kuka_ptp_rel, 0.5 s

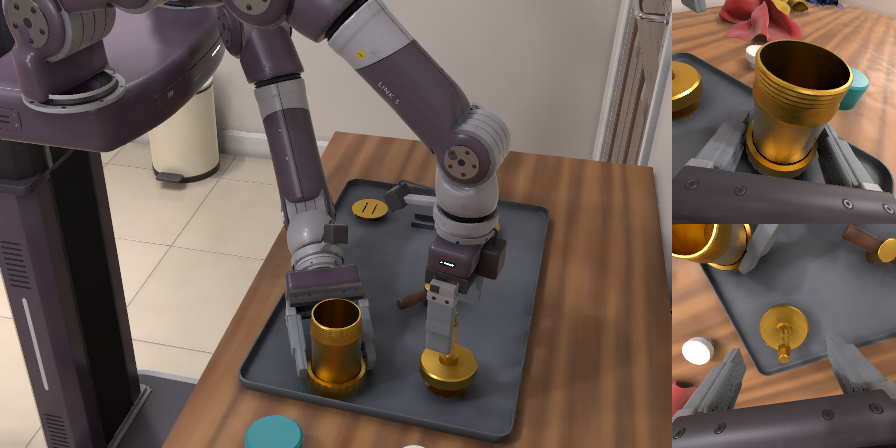R joints 12 62 13 54 0 51 0, 582 -303 113, -1 0 -100, 21 98 0, 88. L joints -48 74 42 35 155 40 13, 445 -325 33, 39 -83 -40, -91 -42 0, 73. Torso joints 798. Base. Camera 643 -1090 749, -21 81 -55, 97 25 0

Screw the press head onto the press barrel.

R: PTP_REL {A1 0.06, A2 7.52, A3 0.62, A4 -4.12, A5 -0.06, A6 -4.56, A7 -0.03}
L: PTP_REL {A1 -0.02, A2 -0.04, A3 0.06, A4 0.02, A5 0.06, A6 0.04, A7 -0.06}
L: GRIP(63.3)
